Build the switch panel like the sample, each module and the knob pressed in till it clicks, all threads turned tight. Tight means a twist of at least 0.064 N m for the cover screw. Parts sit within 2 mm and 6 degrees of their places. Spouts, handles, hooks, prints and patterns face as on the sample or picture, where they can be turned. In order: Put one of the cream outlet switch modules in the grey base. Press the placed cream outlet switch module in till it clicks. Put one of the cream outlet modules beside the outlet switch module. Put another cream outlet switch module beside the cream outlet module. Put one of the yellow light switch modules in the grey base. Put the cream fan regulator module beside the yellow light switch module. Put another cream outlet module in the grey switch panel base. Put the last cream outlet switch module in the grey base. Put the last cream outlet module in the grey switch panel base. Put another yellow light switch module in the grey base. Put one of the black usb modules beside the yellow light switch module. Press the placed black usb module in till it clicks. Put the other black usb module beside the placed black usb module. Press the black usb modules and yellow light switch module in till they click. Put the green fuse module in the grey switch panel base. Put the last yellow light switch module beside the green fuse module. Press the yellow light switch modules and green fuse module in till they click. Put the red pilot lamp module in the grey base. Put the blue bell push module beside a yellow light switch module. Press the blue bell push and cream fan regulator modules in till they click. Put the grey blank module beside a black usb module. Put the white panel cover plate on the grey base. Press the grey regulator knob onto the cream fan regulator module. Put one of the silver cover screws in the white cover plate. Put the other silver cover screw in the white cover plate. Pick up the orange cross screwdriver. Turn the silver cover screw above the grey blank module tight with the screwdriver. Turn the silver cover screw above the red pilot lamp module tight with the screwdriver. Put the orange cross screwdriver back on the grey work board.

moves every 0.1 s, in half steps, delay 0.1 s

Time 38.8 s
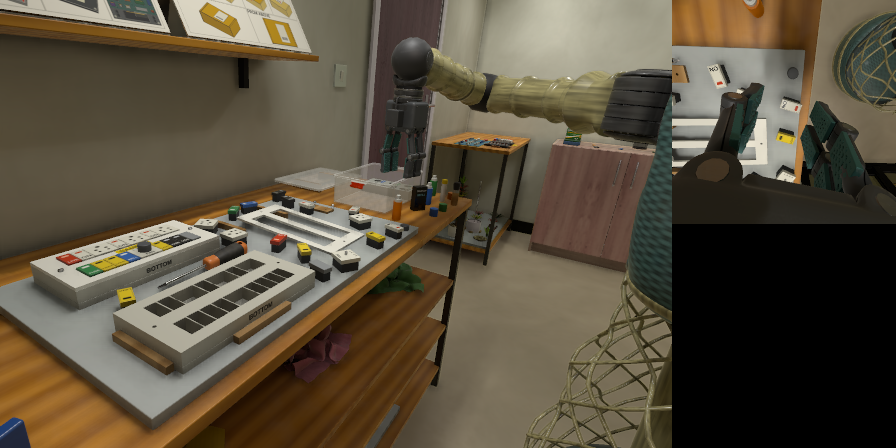C520 R540542477500600500568501427055e614501571

hold
R502512501
R501528498500498500497
R503554492500500500500
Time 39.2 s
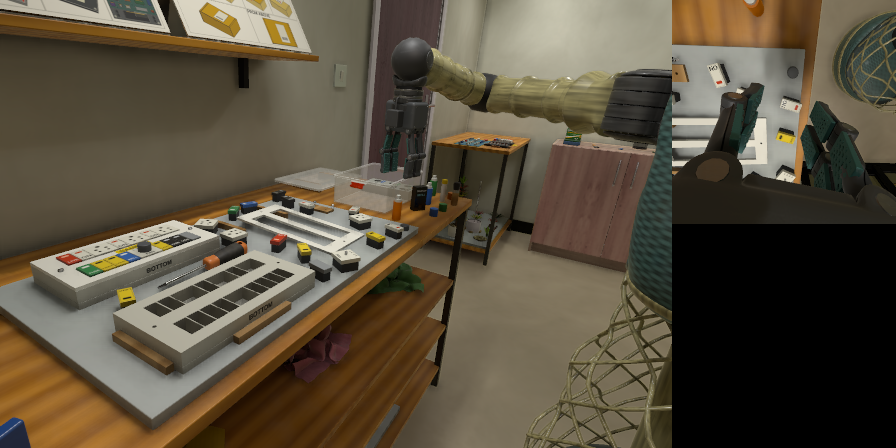C520 R540543477500600500568501426055e614501571

R503576484
R505586474500502500500
R505580468500502500500
R503560472500502500500
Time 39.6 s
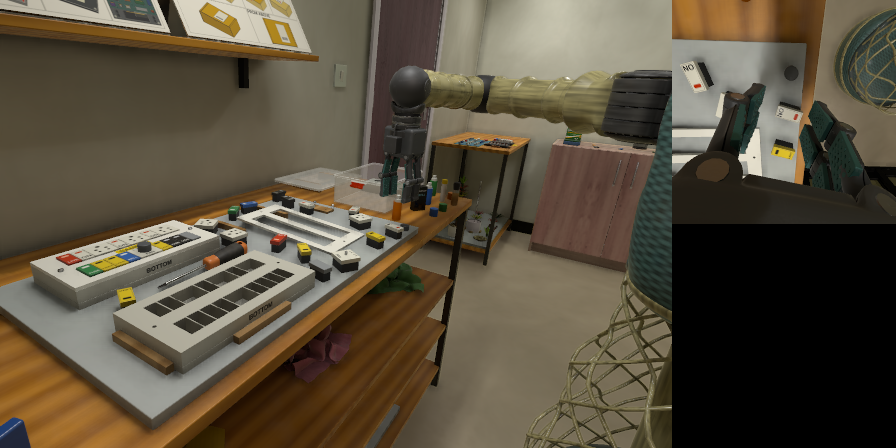C520 R540558474500600500567500426052e612502571

R502536482
R503516492
hold
R501498498
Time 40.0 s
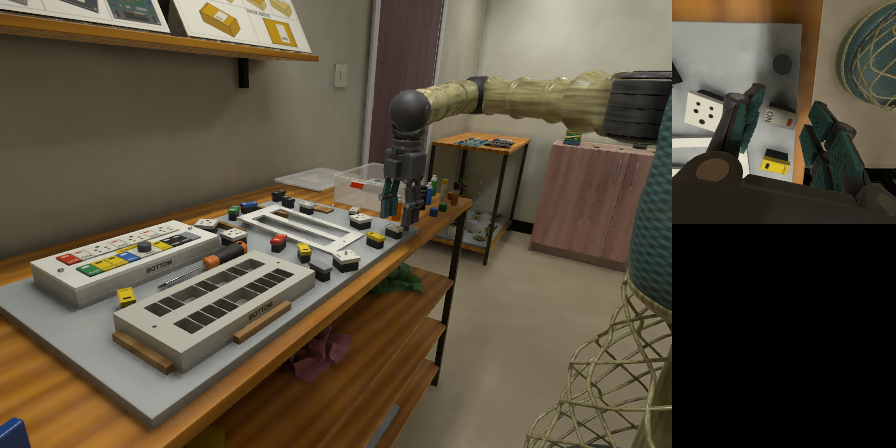C520 R541568470500600501567500426052e608503569

hold
hold
R500504500
R501512498
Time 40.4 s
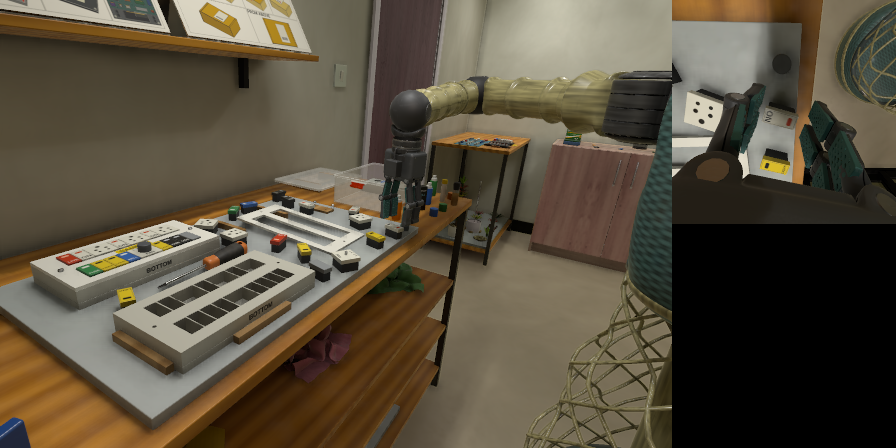C520 R541568470500600500567500426052e608503569

R501518498
R500520500
R500516500
R501510498
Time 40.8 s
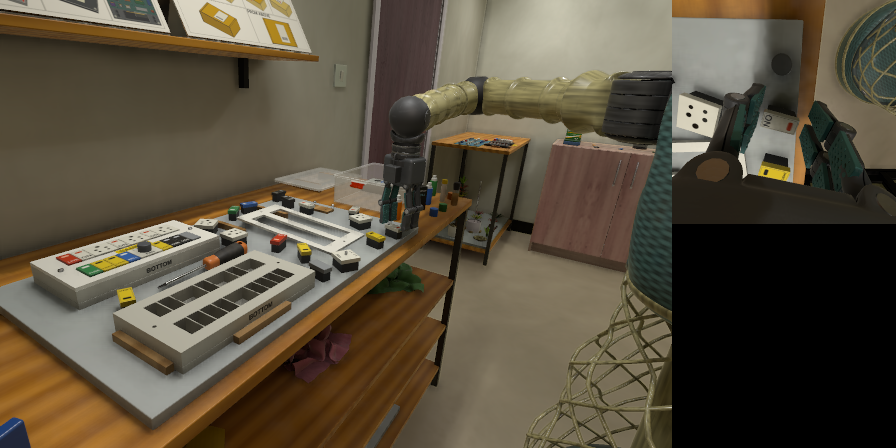C520 R541571470500600500567500426052e608503569

R501504498
hold
R500498500500502500480
hold
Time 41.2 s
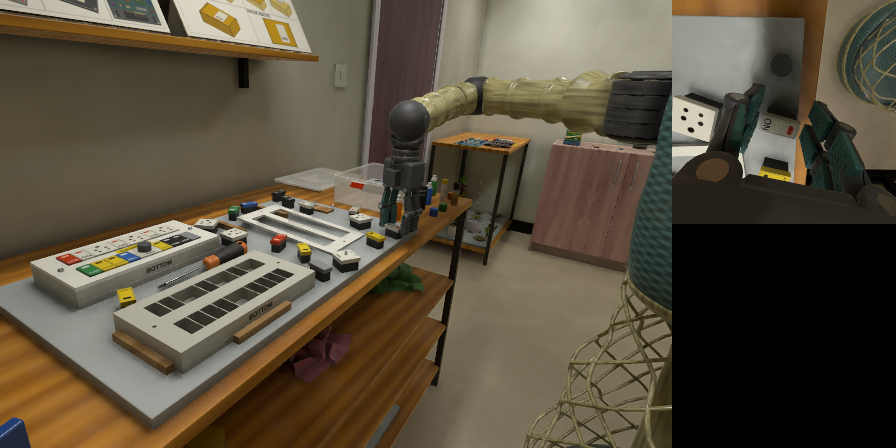C520 R541573470500600500567500426052e608503569

R501500498
hold
hold
hold
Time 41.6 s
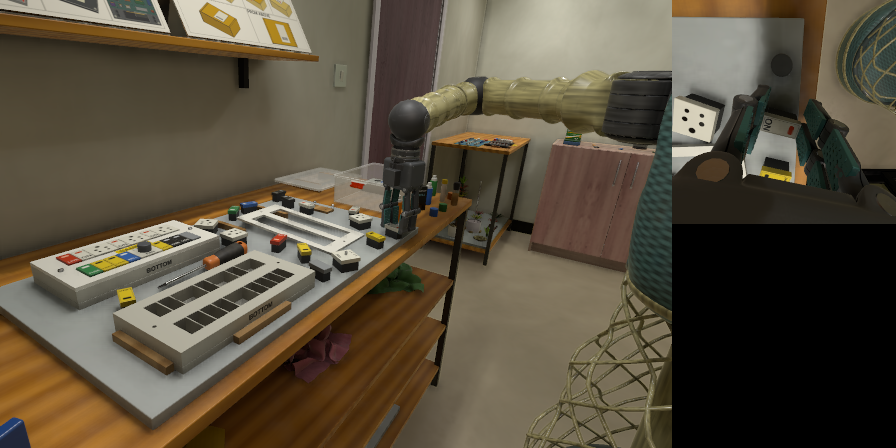C520 R541573470500600500566500425041e608503569

R501488498
R501478498500504500500
R500484500500532500500
R500494500500564500500
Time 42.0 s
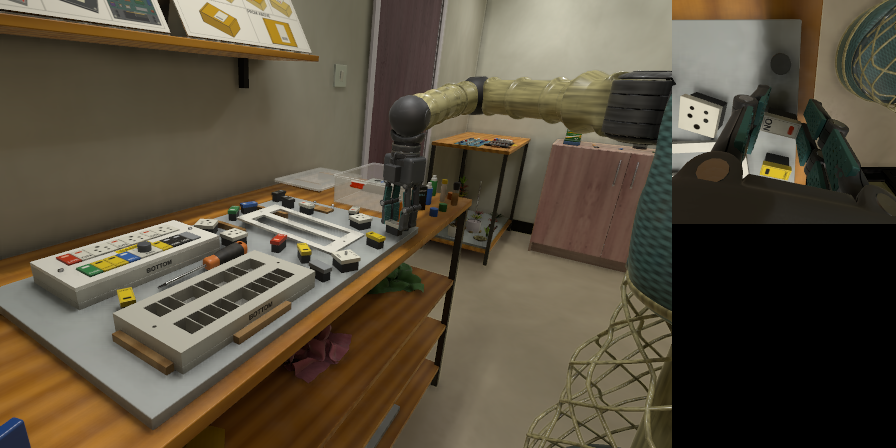C520 R541570470500600500563500422041e608503569

R500498500500586500500
R500500500502598501500
R501500498502594501500
R501496498500580500500
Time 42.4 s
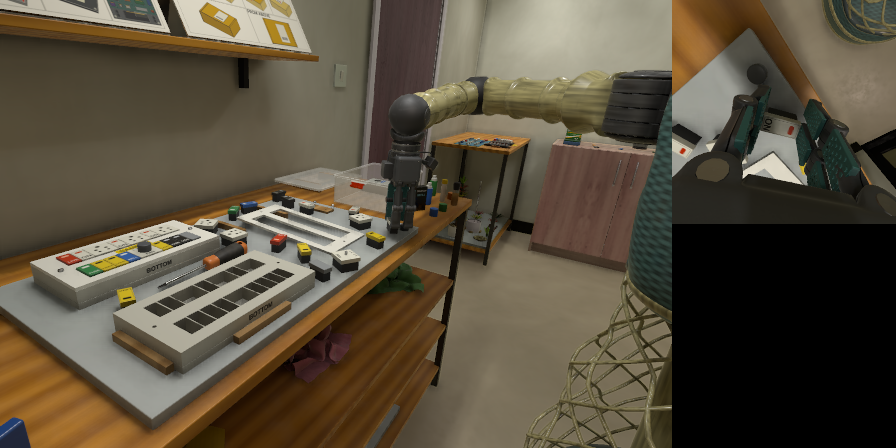C520 R541570470500600500501500400041e608503569

R494478494500556500500
R486458485500534500500
R472456469500528500500e456502485
R458464456502532501500
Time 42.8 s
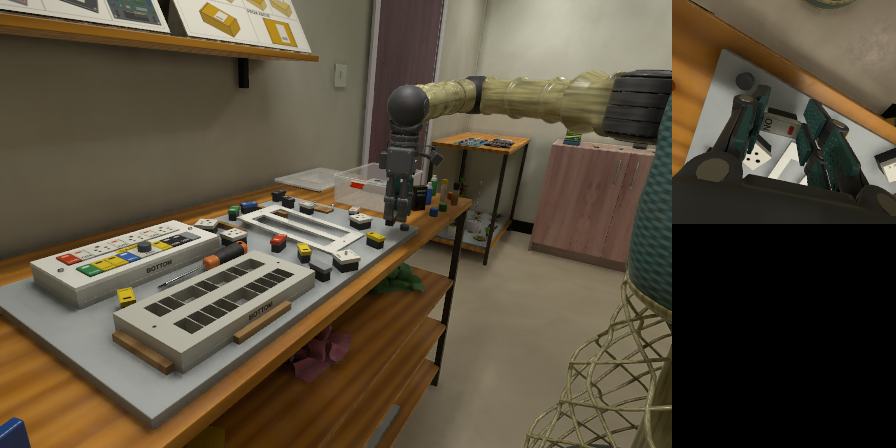C520 R538564468500600500464500407041e606502569

R445480445502536501500
R435492436500536500500
R431500430500536500500
R431502430499536502500
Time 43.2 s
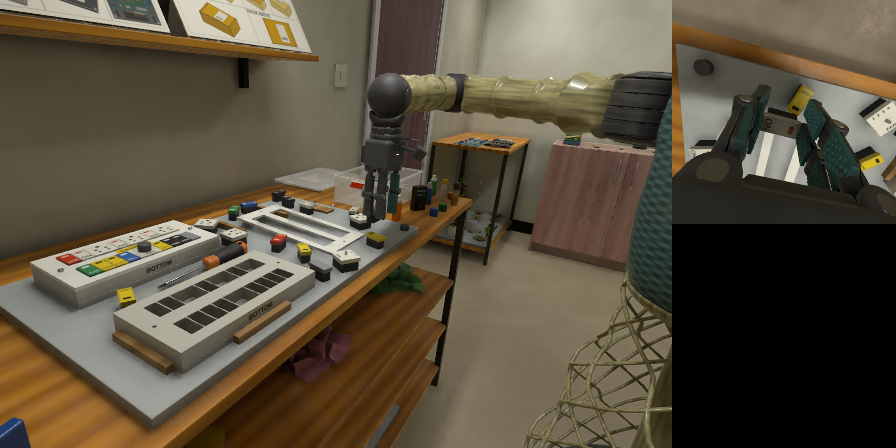C520 R526560455501600500440501420041e588502561

R431500430499536502500
R431498430499538502500
R431500430501538503500
R431500430501536503500
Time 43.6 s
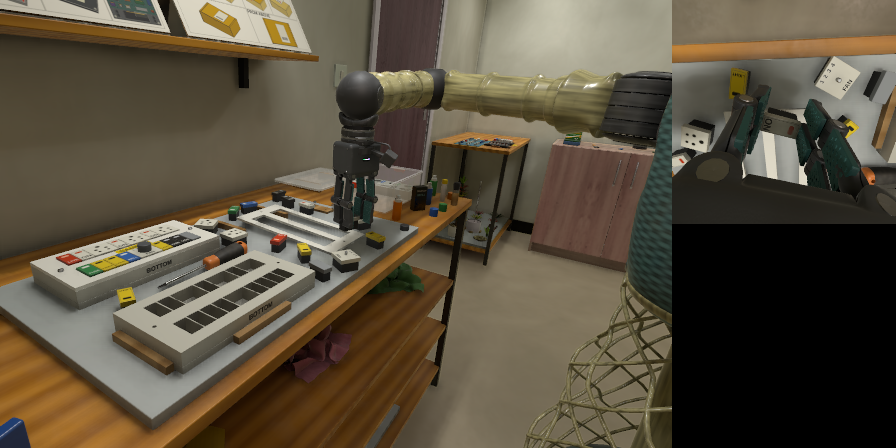C520 R511560440501600500420501441041e568500549

R430500432499536502500
R430500432499536502500
R431500430499536502500
R431498430499538502500
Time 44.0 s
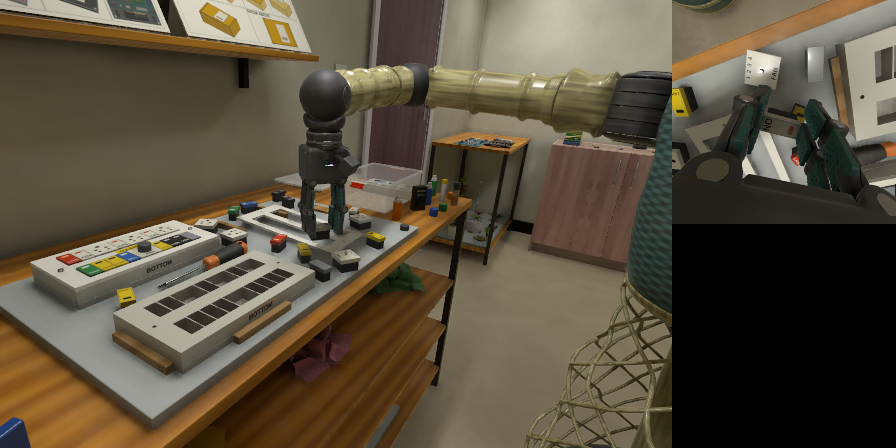C520 R495560425501600500406501465041e552498534

R431498430499538502500
R432500432501536504500
R432502432501536503500
R430500432499536502500
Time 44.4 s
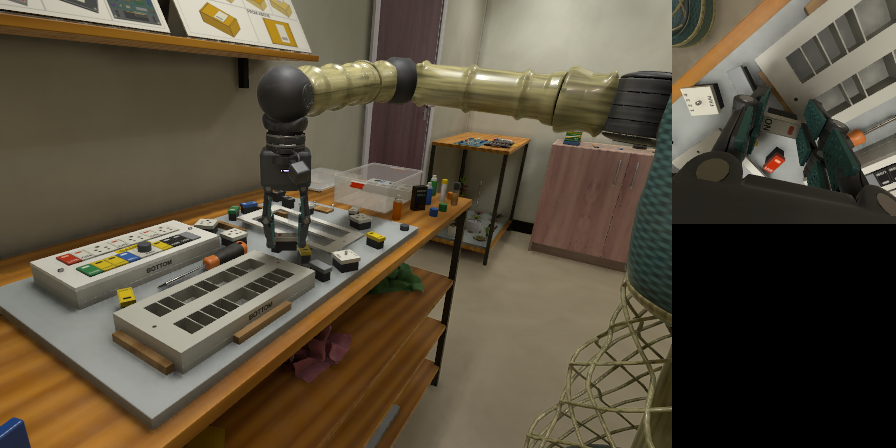C520 R480560410501600500400501493041e539496517

R430500432499536502500
R432500432499538502500
R432500432501538503500
R433500435501536503500
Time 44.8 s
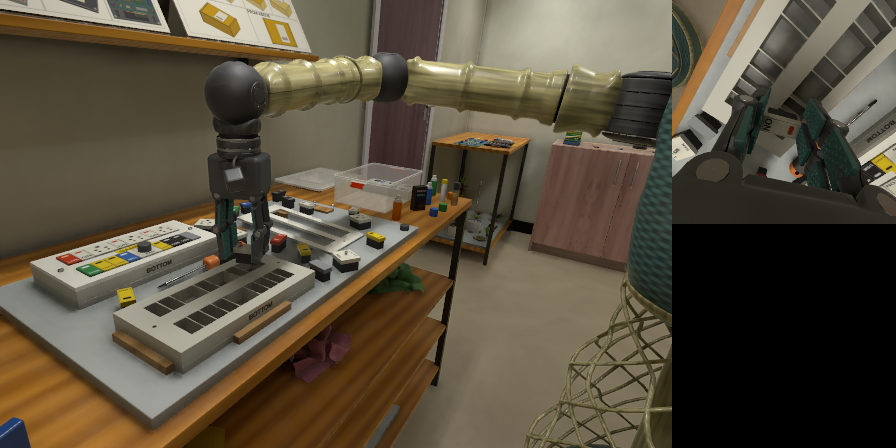C520 R465560394501600500402501522041e529495499

R443502445499536502500
R455502457499536504500
R469504473501530504500
R482508483499522502500
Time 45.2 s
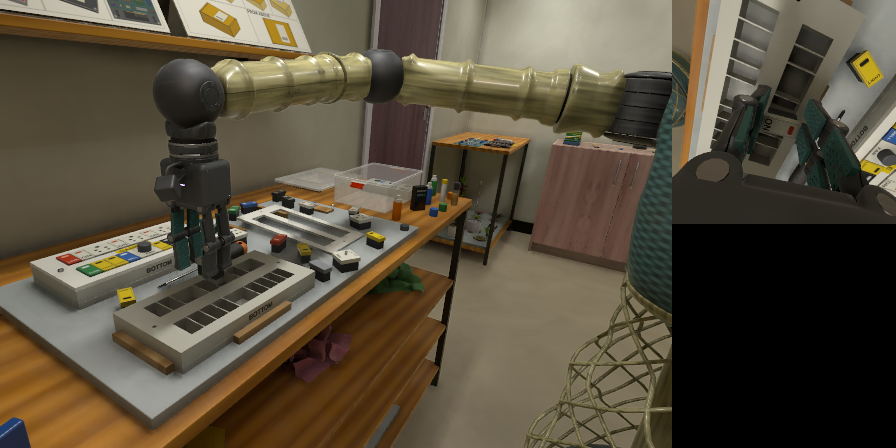C520 R454561383501600500412500547041e523494482

R492506493500512500500
hold
R500500500
Re501596509
hold
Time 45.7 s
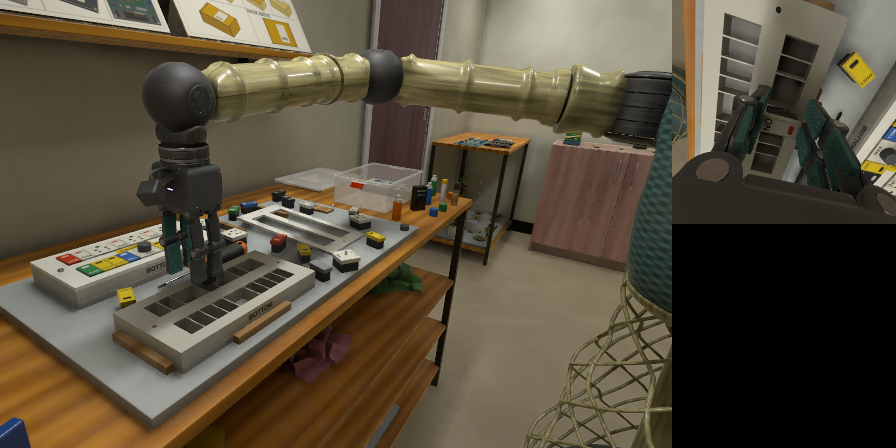C520 R452562381500600500416500554041e522495479

hold
R504498501
R508500503
R506504502
R502510501
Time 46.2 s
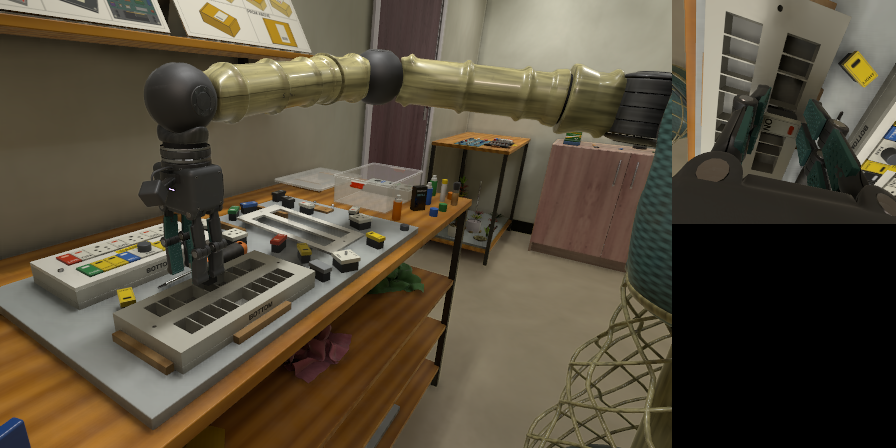C520 R452562382500600500416500554041e522495480

R501516498
R501518498
R500512500
R500508500
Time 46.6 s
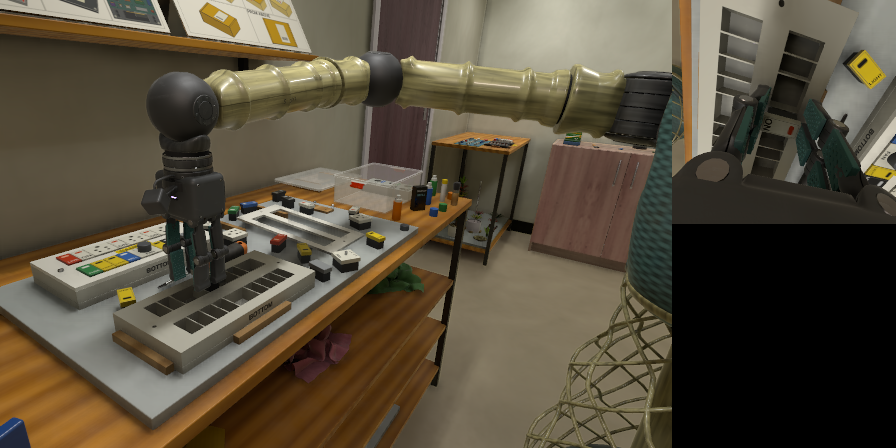C520 R453565382500600500416500554041e522496479

hold
hold
R501512498499500502500
R501522498
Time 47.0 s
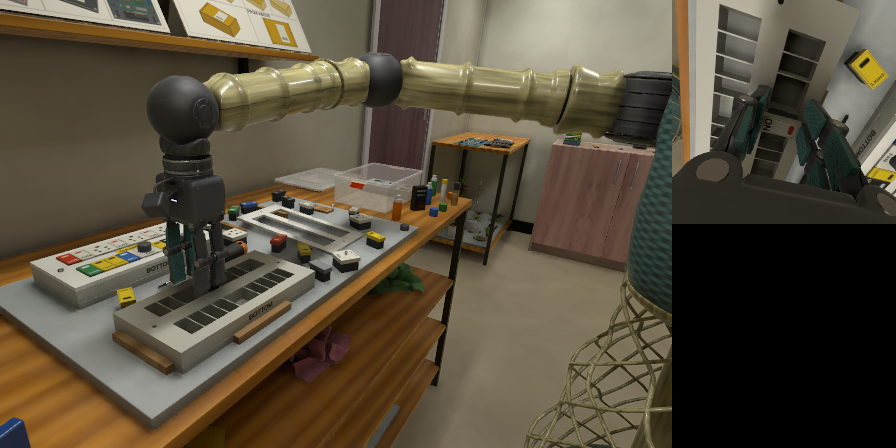C520 R453566382501600500416500554041e522496480

R501518498
hold
R500504500
R500500500500500500510
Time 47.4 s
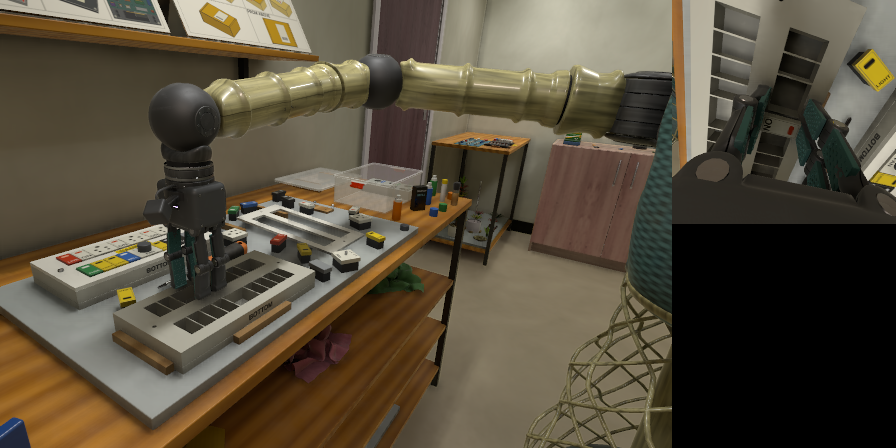C520 R453568382500600500416500554041e522497479

R501500498500500500507
hold
hold
R500494500
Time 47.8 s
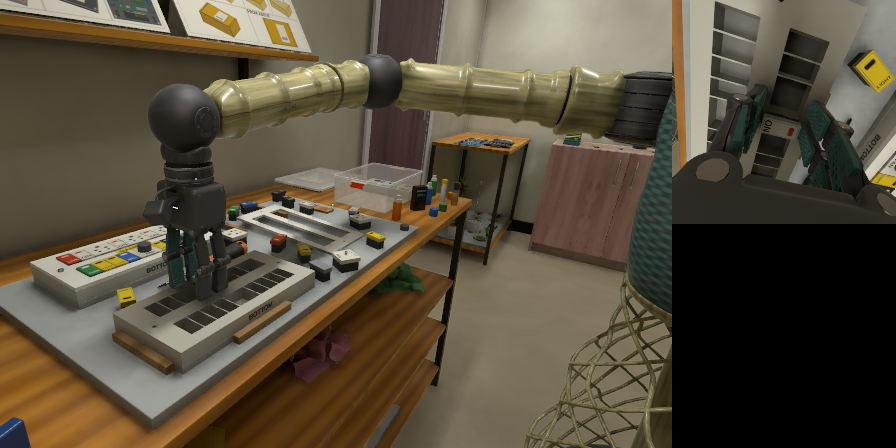C520 R453568382500600500416500554048e522497479

R500476500
R500460500
R500468500
hold
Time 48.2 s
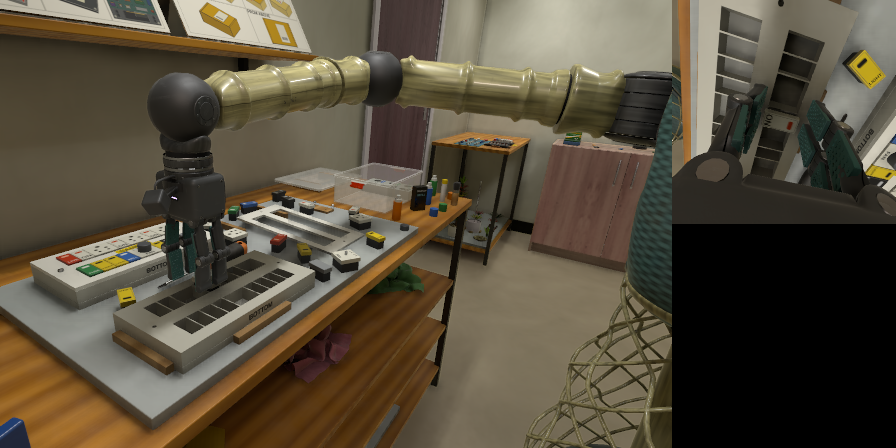C520 R453562382500600500416500554048e523494480

R500500500
hold
hold
hold
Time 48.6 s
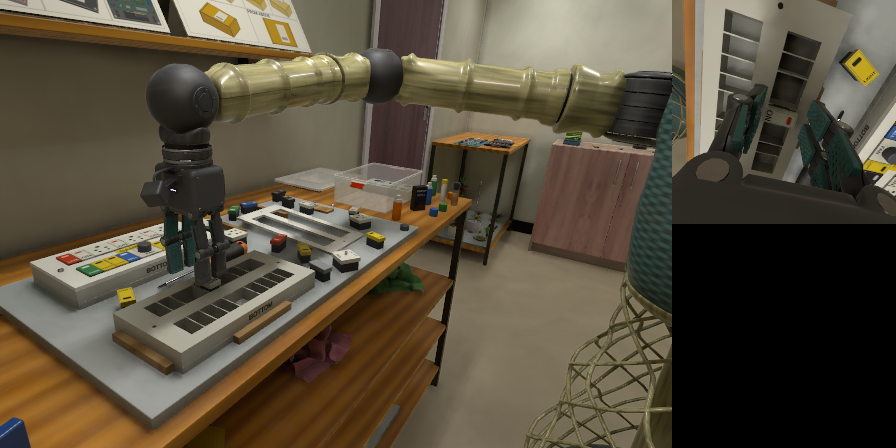C520 R452562382500600500416500554048e523494480

hold
R503502499500500500466
R503504499
R500510500
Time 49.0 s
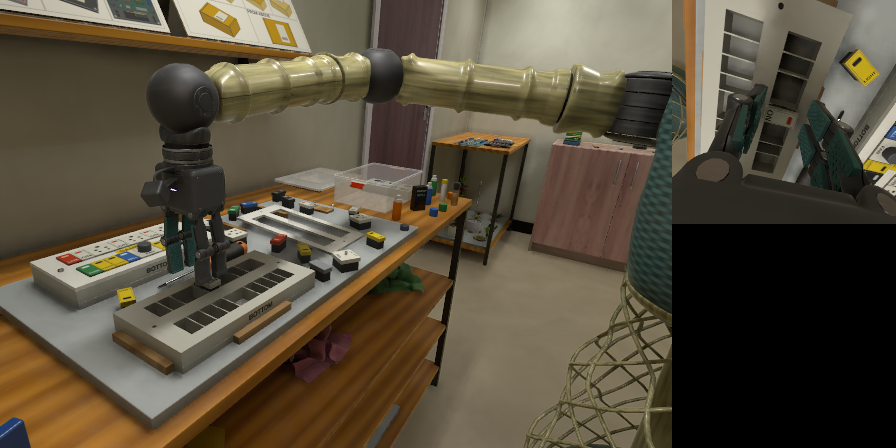C520 R453562382500600500416500554048e523494480

R500516500
R500522500
R501522498
R501522498
